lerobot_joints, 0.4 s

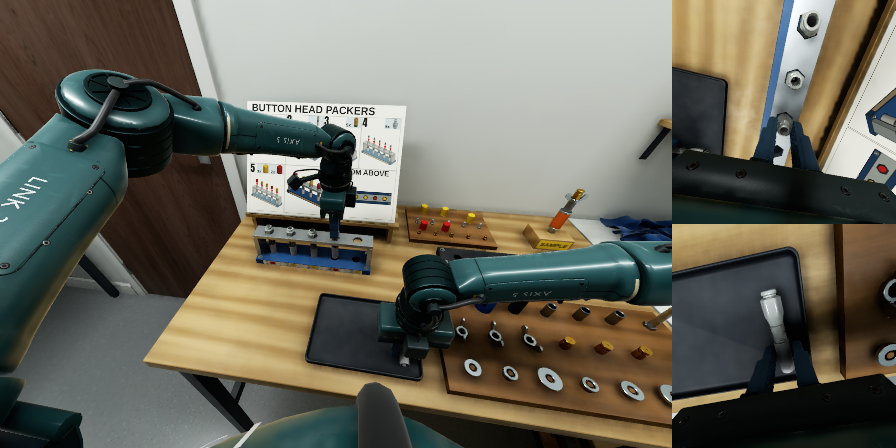R joints 86 31 -106 121 -105 78 -89, 339 -85 18, 3 -2 -100, 3 -100 2, 23. L joints 107 11 -123 67 -62 71 -43, 558 77 113, 0 0 -100, 100 0 0, 18. Torso joints 373. Base. Head 8 39. Camera 114 12 492, 77 11 -63, 14 -99 0
{"right_j1.pos": 85.6, "right_j2.pos": 30.8, "right_j3.pos": -106.2, "right_j4.pos": 121.0, "right_j5.pos": -104.6, "right_j6.pos": 77.6, "right_j7.pos": -89.1, "right_grip.pos": 21, "left_j1.pos": 107.2, "left_j2.pos": 11.2, "left_j3.pos": -122.7, "left_j4.pos": 67.4, "left_j5.pos": -62.0, "left_j6.pos": 71.3, "left_j7.pos": -43.3, "left_grip.pos": 17, "t1.pos": 372.7, "forward.pos": 0.0, "left.pos": 0.0, "turn_left.pos": 0.0, "pan.pos": 8.1, "tilt.pos": 38.9}

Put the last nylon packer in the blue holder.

{"right_j1.pos": 85.6, "right_j2.pos": 30.8, "right_j3.pos": -106.2, "right_j4.pos": 121.0, "right_j5.pos": -104.6, "right_j6.pos": 77.6, "right_j7.pos": -89.1, "right_grip.pos": 21, "left_j1.pos": 106.1, "left_j2.pos": 11.1, "left_j3.pos": -123.1, "left_j4.pos": 67.4, "left_j5.pos": -62.7, "left_j6.pos": 70.2, "left_j7.pos": -43.1, "left_grip.pos": 9, "t1.pos": 372.7, "forward.pos": -0.2, "left.pos": 0.1, "turn_left.pos": 0.0, "pan.pos": 8.1, "tilt.pos": 38.9}
